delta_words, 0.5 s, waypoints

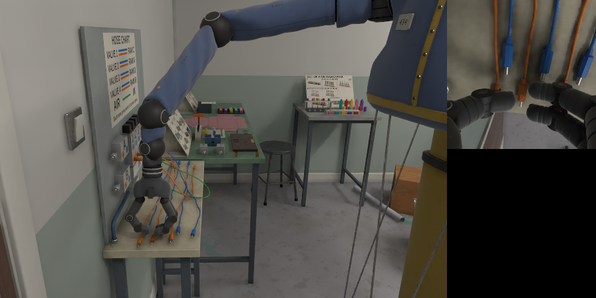R -212 580 916, -2 98 -17, 100 3 8, 14, tips 0 -19 158, 15 17 160, -15 17 160. Base. Camera 606, 0 32 95, 100 -1 0

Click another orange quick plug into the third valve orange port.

R right 1 down 12 near 6 cw 2 tipright 2 open 1t500500500i500500500m500500500 B500500500
